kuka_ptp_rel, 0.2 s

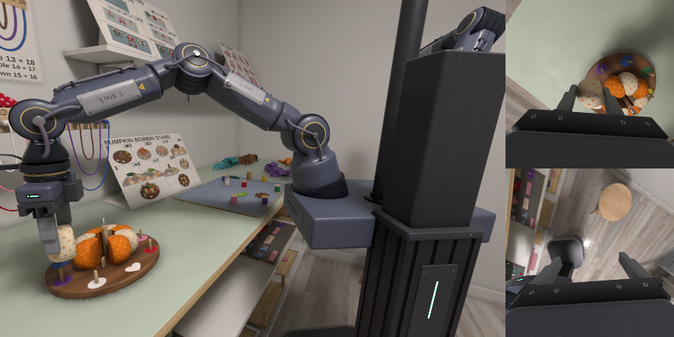R joints 9 7 -2 88 -20 82 -8, 407 -367 372, 0 0 -100, 0 -100 0, 110. L joints 97 44 -32 57 33 67 -23, -138 738 135, 0 1 -100, 97 23 0, 48. Torso joints 576. Base. Camera -573 421 378, 97 -12 -23, -11 -99 3

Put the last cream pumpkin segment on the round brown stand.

L: PTP_REL {A1 -5.24, A2 -5.12, A3 0.14, A4 9.35, A5 -1.92, A6 -4.64, A7 -2.06}
L: GRIP(38.8)
